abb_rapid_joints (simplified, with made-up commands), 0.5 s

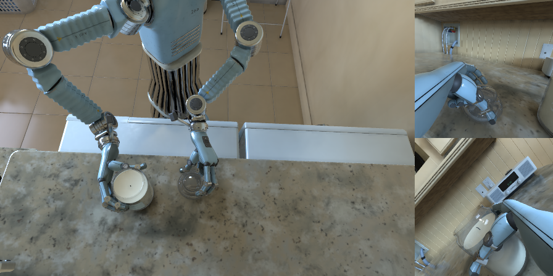R joints 61 108 -117 118 -50 -67 -120, 442 -521 96, 89 44 -11, 45 -89 4, 108, tips 15 13 121, 25 143 128, 6 143 128, -11 145 123, -28 152 107. L joints 86 -1 -90 69 5 -47 146, 531 -365 41, 2 -74 -68, -98 12 -17, 85, tips 16 -38 127, 26 -140 127, 6 -139 128, -9 -63 70, -21 -61 61. Torso joints 504. Camera 702 -520 862, -27 33 -90, 69 72 5
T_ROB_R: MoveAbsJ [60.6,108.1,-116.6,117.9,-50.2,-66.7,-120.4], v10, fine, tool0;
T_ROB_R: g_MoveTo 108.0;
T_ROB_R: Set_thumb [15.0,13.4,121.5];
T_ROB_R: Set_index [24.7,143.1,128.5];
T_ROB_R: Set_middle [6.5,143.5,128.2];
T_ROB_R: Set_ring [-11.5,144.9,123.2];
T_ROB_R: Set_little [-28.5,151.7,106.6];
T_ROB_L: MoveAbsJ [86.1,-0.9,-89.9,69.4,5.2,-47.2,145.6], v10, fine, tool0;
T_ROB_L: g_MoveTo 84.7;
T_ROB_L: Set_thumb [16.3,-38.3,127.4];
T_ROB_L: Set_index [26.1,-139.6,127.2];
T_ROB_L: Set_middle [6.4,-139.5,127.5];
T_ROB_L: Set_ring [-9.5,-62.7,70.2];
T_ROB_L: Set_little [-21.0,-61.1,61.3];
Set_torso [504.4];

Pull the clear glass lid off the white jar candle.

T_ROB_R: MoveAbsJ [60.8,108.5,-116.4,118.3,-49.9,-66.2,-120.9], v10, fine, tool0;
T_ROB_R: g_MoveTo 98.7;
T_ROB_R: Set_thumb [15.6,19.4,123.5];
T_ROB_R: Set_index [24.9,130.0,130.7];
T_ROB_R: Set_middle [6.4,137.7,128.2];
T_ROB_R: Set_ring [-11.7,142.1,124.1];
T_ROB_R: Set_little [-27.4,151.2,107.1];
T_ROB_L: MoveAbsJ [86.1,-1.2,-89.9,68.8,5.2,-46.8,145.5], v10, fine, tool0;
T_ROB_L: g_MoveTo 84.4;
T_ROB_L: Set_thumb [16.0,-38.0,127.2];
T_ROB_L: Set_index [26.0,-140.0,128.0];
T_ROB_L: Set_middle [6.4,-139.7,127.6];
T_ROB_L: Set_ring [-9.5,-62.8,71.4];
T_ROB_L: Set_little [-20.2,-61.1,61.9];
